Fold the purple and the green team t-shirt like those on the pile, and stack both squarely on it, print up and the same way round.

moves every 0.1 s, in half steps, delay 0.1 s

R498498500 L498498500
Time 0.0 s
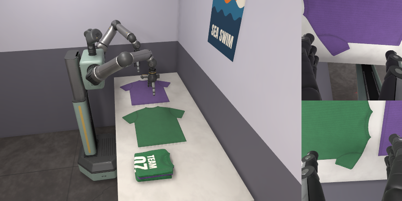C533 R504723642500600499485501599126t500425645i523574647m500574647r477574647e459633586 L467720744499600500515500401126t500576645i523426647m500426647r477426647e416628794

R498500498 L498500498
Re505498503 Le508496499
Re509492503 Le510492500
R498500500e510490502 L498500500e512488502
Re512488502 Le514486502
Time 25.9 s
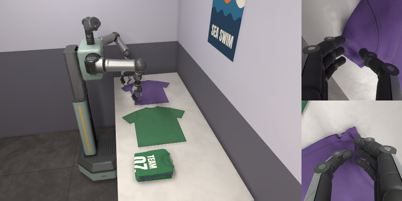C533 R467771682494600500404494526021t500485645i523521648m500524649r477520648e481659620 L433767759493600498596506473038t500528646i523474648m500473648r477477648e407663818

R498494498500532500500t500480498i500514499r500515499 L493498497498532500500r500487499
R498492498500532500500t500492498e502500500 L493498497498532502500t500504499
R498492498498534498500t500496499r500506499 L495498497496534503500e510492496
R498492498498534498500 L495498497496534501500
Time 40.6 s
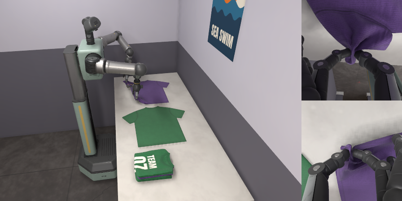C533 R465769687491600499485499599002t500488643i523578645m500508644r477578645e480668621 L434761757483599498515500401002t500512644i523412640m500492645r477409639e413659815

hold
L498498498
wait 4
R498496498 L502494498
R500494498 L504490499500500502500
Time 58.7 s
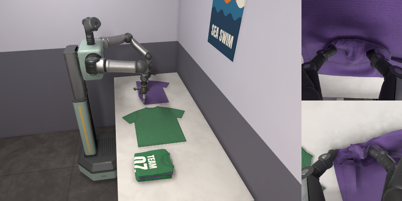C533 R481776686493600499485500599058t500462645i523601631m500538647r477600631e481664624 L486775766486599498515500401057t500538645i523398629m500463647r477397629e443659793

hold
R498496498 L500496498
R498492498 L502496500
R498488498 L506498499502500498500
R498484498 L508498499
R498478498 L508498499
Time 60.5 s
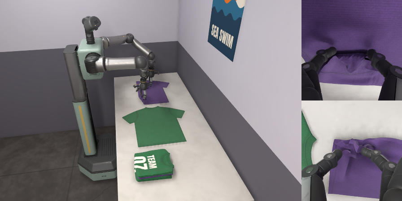C533 R481766686494600498454499589034t500473645i523600631m500525646r477600632e481654624 L497775768490600499515500401057t500538645i523398629m500463647r477397629e447659788

R496498499502470500500t500500501m500500501 L514492502499500496500
R496498499502470500500t500503500i500503497m500496500r500503498 L514492502
R498498498502470498500t500501500i500504496m500500501r500504497 L514488500502500498500
R498498498502470498500m500499500 L512486500502500498500
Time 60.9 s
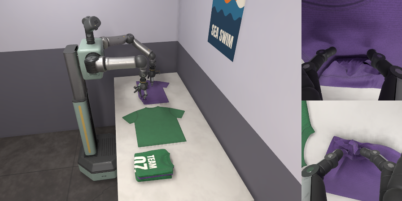C533 R480766686495600498435498576031t500474645i523599633m500523646r477599632e481653625 L501774768493600499515500401057t500538645i523398629m500463647r477397629e447659787

R496498499502470500500t500505499i500503497m500495499r500501499 L512484500501500496500
R496498499502468500500t500501500i500505496m500499500r500501499 L510484500
R496498499502470498500t500503499i500504497m500494498r500500499 L506484499500500498500
R496500499502470498500t500500501m500502501r500502498 L504484499500500498500
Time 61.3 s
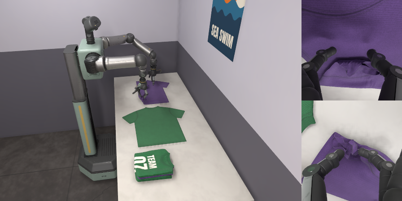C533 R480766686496600498419498559024t500477644i523598633m500519646r477601631e481651626 L504772769495600500515500401057t500538645i523398629m500463647r477397629e448658786

R496498499500470500500i500503497r500503497 L504482499
R496498499500470500500e498488510 L504482497501500496500
R498498498502470498500 L504482497
R496498499502470498500m500501500 L502480500
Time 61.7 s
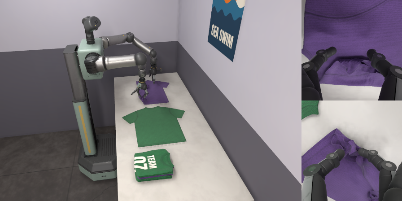C533 R480766686497600498408498538025t500477645i523602630m500520647r477600632e480649628 L506768769497600500515500401057t500538645i523398629m500463647r477397629e447656787

R498498498502470500500 L502478500500498498500
R496500499502470500500 L500482498
R496498499502470500500 L500484498500500498500
R496498499502470498500 L500484498
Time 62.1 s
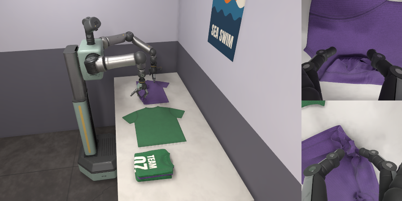C533 R479766686498600499401499516026t500477645i523602629m500521647r477600631e480648628 L506765769498600500515500401057t500538645i523398629m500463647r477397629e446654788

R496498499502470498500 L498486498502500498500
R496498499502470500500e497488509 L498488498
R498498498502472500500 L498492498
R498498498502482500500
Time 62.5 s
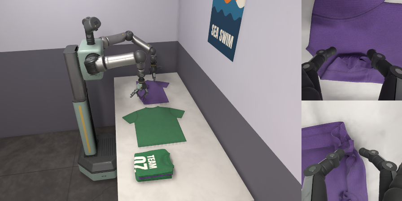C533 R479766686499600500400499493026t500477645i523602629m500521647r477600631e480645629 L507762769500600500515500401057t500538645i523398629m500463647r477397629e445652789

hold
hold
hold
R498504498
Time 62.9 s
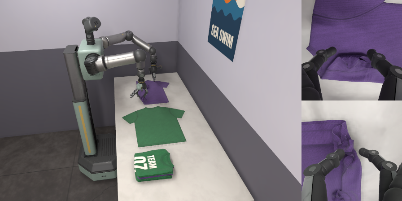C533 R479766686499600500401499485026t500477645i523602629m500521647r477600631e479644630 L507762769500600500515500401057t500538645i523398629m500463647r477397629e445652789

R498510498
R497516496
R497520496500500498500
R498522498
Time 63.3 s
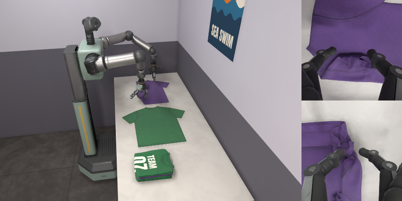C533 R479769686499600500401499485026t500477645i523602629m500521647r477600631e480646630 L507762769499600500515500401057t500538645i523398629m500463647r477397629e445652789

R498522500
R496522499
R496522499
R498518498
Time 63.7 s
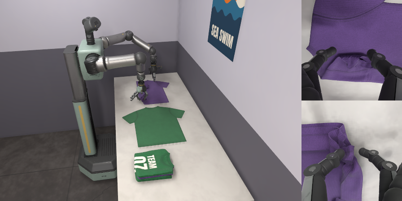C533 R478774686500600500401500485026t500477645i523602629m500521647r477600631e480650631 L507762769499600500515500401057t500538645i523398629m500463647r477397629e445652789

R499512496e502518498
Re501514496
hold
Rt500500499
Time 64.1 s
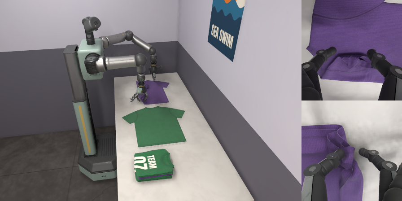C533 R479776686500600500401500485026t500477645i523602629m500521647r477600631e480653631 L507762769499600500515500401057t500538645i523398629m500463647r477397629e445652789

Rt500503500m500498500r500502498
Rt500503499m500497499e500510498
Rt500506498i500497503m500492497r500500499
Rt500501500i500501500m500499500r500503497e501512494
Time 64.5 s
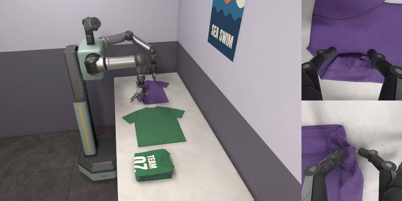C533 R478777686500600500401500485022t500479645i523602629m500519646r477600632e480654631 L507762769500600500515500401057t500538645i523398629m500463647r477397629e445652789

Rt500503499i500499501m500496499r500503497
Rt500499501i500501499m500502502r500505496
Rt500501500m500498500
Rt500504499i500499501m500494498r500501499
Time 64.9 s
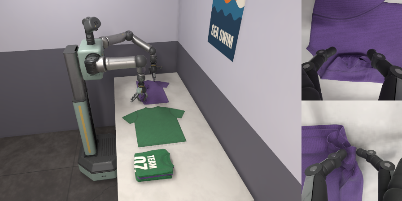C533 R478776686500600500401500485018t500481644i523601631m500517646r477599632e480655630 L507762769499600500515500401057t500538645i523398629m500463647r477397629e445652789

Rt500502500i500502498m500498500r500503497
Rm500498500r500502498e501512494
Rt500504499i500500499m500495499r500501499
Rt500507498i500496503m500489496r500497502
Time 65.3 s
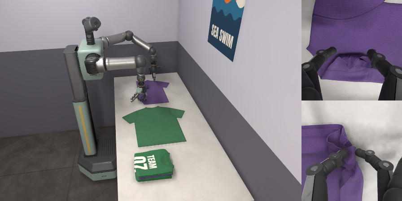C533 R478776686500600500401500485013t500483644i523600631m500514646r477599632e481656629 L507762769500600500515500401057t500538645i523398629m500463647r477397629e445652789

Rt500507498i500494505r500494504
Rt500506498i500494504m500492497r500494504
Rt500505499i500496503r500497502
Ri500497502m500495499r500499500
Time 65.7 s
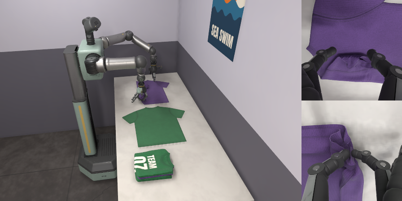C533 R478776686500600500401500485000t500488643i523592638m500506643r477589640e481656629 L507762769500600500515500401057t500538645i523398629m500463647r477397629e445652789

R500500498i500495503r500501499
Rt500505498i500497502m500494498r500502499
Ri500497502m500493498
Rt500506498i500497502
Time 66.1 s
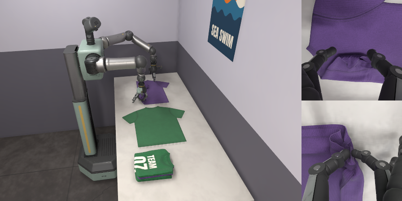C533 R479777686500600500401500485000t500488643i523588640m500506644r477586642e481656629 L507762769499600500515500401057t500538645i523398629m500463647r477397629e445652789

R500498498i500498501
hold
Rt500507498m500493497
Ri500498501
Ri500497501
Rm500492497
R498498498t500507497i500497501
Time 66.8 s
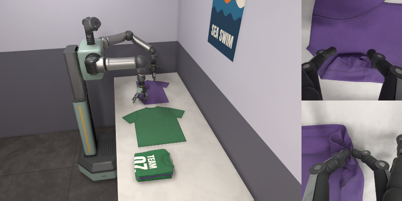C533 R479776686500600500401500485000t500489644i523583643m500506644r477589640e481656629 L507762769499600500515500401057t500538645i523398629m500463647r477397629e445652789

R498494498i500496502
R498488498i500495502
R497480496
R497474494
R497472492
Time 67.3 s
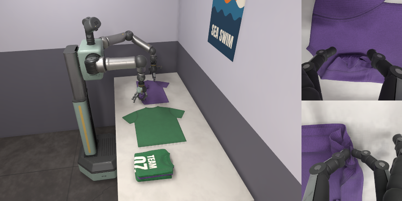C533 R479774686500600500401500485000t500489644i523578645m500506645r477589640e481655628 L507762769499600500515500401057t500538645i523398629m500463647r477397629e445652789

R493474491
R492476489
R490478487
R484482486
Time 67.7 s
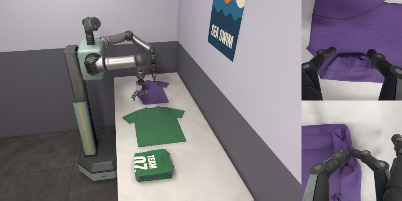C533 R478769684500600500401500485000t500489644i523577645m500506645r477589640e481651626 L507762769499600500515500401057t500538645i523398629m500463647r477397629e445652789

R477482485
R473486484
R474492486
R474500488
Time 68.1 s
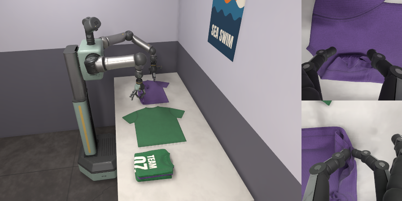C533 R474765682500600500401500485000t500489644i523577645m500506645r477589640e480648623 L507762769499600500515500401057t500538645i523398629m500463647r477397629e445652789

R474506490
R476512490
R480514491
R485512494
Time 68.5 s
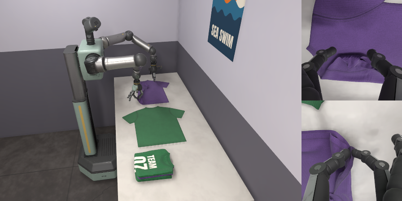C533 R468767680500600500401500485000t500489644i523577645m500506645r477589640e481650622 L507762769499600500515500401057t500538645i523398629m500463647r477397629e445652789

R489510496
R493506497
hold
hold
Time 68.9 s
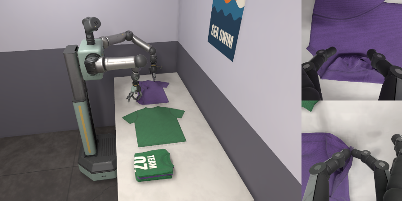C533 R466769679500600500401500485000t500489644i523577645m500506645r477589640e481652622 L507762769499600500515500401057t500538645i523398629m500463647r477397629e445652789

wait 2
R500502498
R503506495
R507510495
R513512494
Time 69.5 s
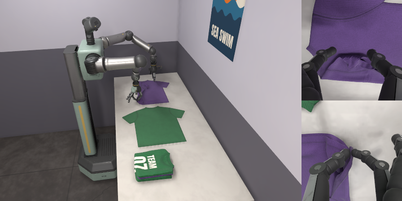C533 R467770679500600500401500485000t500489644i523577645m500506645r477589640e481652622 L507762769499600500515500401057t500538645i523398629m500463647r477397629e445652789

R517512495
R518510497
R522508497
R524504496
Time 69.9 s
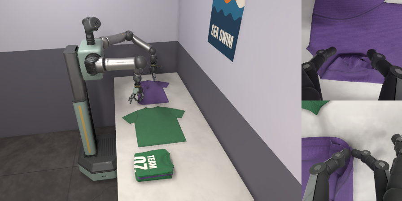C533 R471773678500600500401500485000t500489644i523577645m500506645r477589640e481654621 L507762769499600500515500401057t500538645i523398629m500463647r477397629e445652789

R524502498
R524502500e499498508
R526504500
R524504500
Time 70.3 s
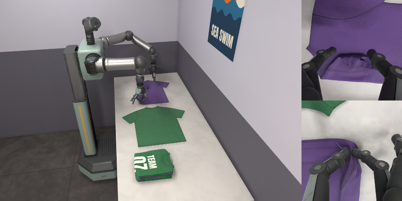C533 R477774678500600500401500485000t500489644i523577645m500506645r477589640e481654621 L507762769499600500515500401057t500538645i523398629m500463647r477397629e445652789

R524504500
R524506500e501518496
R520506499e503524493
R518504499e501520496
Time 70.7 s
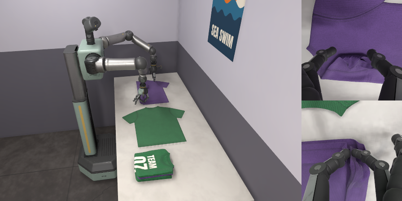C533 R483775678500600500401500485000t500489644i523577645m500506645r477589640e481655621 L507762769499600500515500401057t500538645i523398629m500463647r477397629e445652789

R514504500
R508502499
R504500499
hold
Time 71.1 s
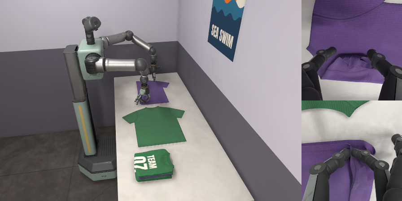C533 R486776679500600500401500485000t500489644i523577645m500506645r477589640e481658620 L507762769499600500515500401057t500538645i523398629m500463647r477397629e445652789

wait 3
R500498500
R504498499
R506500499
R508500499
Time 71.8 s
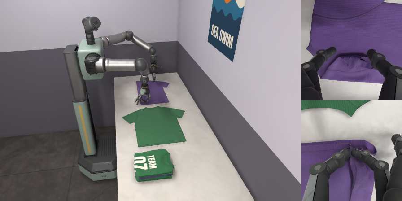C533 R486776679500600500401500485000t500489644i523577645m500506645r477589640e481658620 L507762769499600500515500401057t500538645i523398629m500463647r477397629e445652789

R506500501
R506500501i500501500
R504498499t500501499i500507497m500498499r500503497
R504498497t500491500i500517491m500511501r500508494
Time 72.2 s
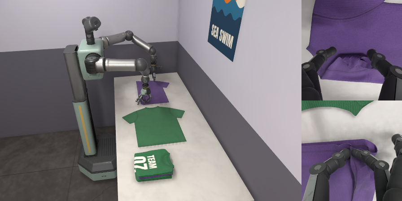C533 R488777679500600500401500485000t500489644i523578645m500506645r477589640e481658621 L507762769499600500515500401057t500538645i523398629m500463647r477397629e445652789

R504498497t500484501i500519488m500520502
R502500500t500483501i500517488m500521502r500514488
R502498500m500514501
R502498500t500494500i500507494r500509492
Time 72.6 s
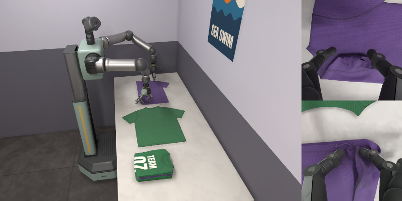C533 R489777679500600500401500485030t500475645i523597633m500524646r477596635e481658621 L507762769499600500515500401057t500538645i523398629m500463647r477397629e445652789

R504498499m500502500r500507494
Rt500499500r500504496
R500498498r500504496
Rr500501499
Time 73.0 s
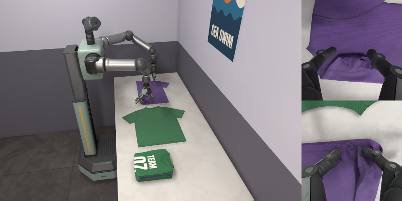C533 R490776680500600500401500485038t500472645i523602629m500527646r477601630e481658621 L507762769499600500515500401057t500538645i523398629m500463647r477397629e445652789

Rr500501499
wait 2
R502498498t500501500m500499500 L500498498500492500500t500498500m500502500
R504498499t500504499i500499501m500495499r500499501 L502498500500484500500t500495500m500505500
R508498499t500507498i500497503m500490498r500495504 L504498499500480498500t500491500m500509500
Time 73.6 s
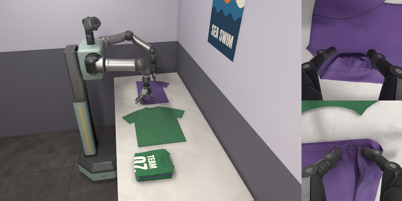C533 R490776679500600500401500485038t500472645i523602629m500527646r477602629e481658621 L507762769499600500517500402057t500538645i523398629m500463647r477397629e446652789

R510496498t500510497i500494505m500487496r500494505 L504500499500478498500t500493500m500505500
R514496500t500507499i500494505m500491498r500494505 L506500501500476500500m500505500
R516494499t500504500i500494505m500497500r500494505 L506500501500474500500t500495500m500505500
R516492499t500495502i500505496m500509503r500505496 L506500501500472500500t500497500i500501501m500506499r500501501
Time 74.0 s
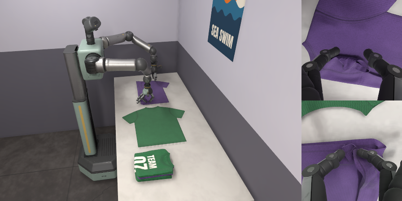C533 R493776680500600500401500485019t500479643i523598633m500516643r477597633e481658622 L508762769500600500533500406044t500531645i523398629m500470647r477397629e446654789

R518490501t500492502m500511503 L509500503500468500500t500499500i500499500m500501500r500500499
R514492502 L506498501500474500500t500499500m500502500
Lt500498500m500500501r500499499
Rt500498500 L498498498i500501501m500501500r500496497
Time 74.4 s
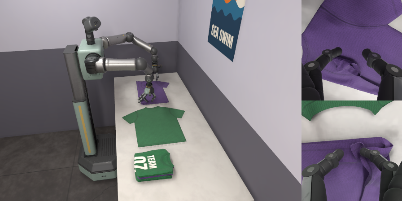C533 R497775680500600500401500485032t500475645i523602630m500524646r477601630e481657622 L510763770500600500553500415037t500529645i523396628m500474647r477399631e447656788

R498498498 Lt500499500i500499499r500496496
Li500499499r500498498
hold
Lm500499500 B506500500
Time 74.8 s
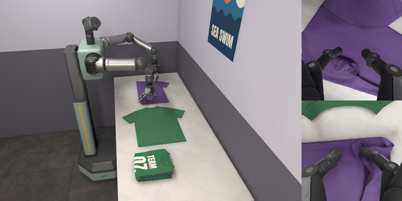C533 R497774680500600500401500485035t500473645i523602629m500526647r477602630e481657622 L510763770500600500553500415035t500528645i523398630m500475647r477397629e447656788

B517500500
B529500500
B535500499
B536500499
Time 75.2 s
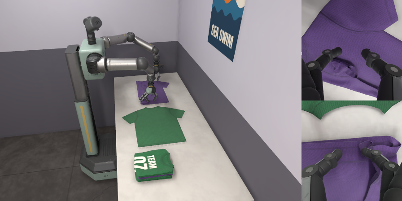C533 R503774681501600500401501485035t500473645i523602629m500526647r477602630e487658624 L516762771500600500553500415036t500528645i523399630m500474647r477397629e453656788

B530500500
B520500500
hold
hold
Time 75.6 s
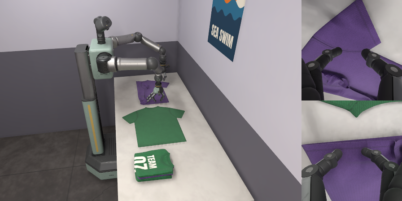C533 R518775683499600500401499485035t500473645i523602629m500526647r477602630e500657625 L531763773499600500553500415036t500528645i523399630m500474647r477397629e466656791

hold
hold
hold
hold
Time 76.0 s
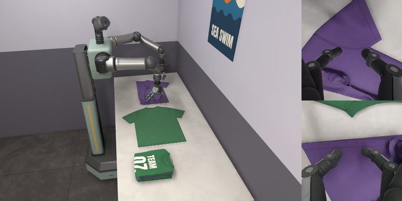C533 R515774683500600500401500485035t500473645i523602629m500526647r477602630e500657625 L529762773500600500553500415036t500528645i523399630m500474647r477397629e466656791

hold
hold
hold
hold
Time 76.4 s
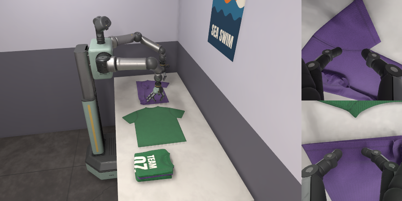C533 R516775683500600500401500485035t500473645i523602629m500526647r477602630e500657625 L530763773500600500553500415036t500528645i523399630m500474647r477397629e466656791

R502498498t500499500m500501500 L502498500500492500500
R506498499 L509500503500484500500
R508498501 L513500504500480500500
R508496501 L515500508500478500500
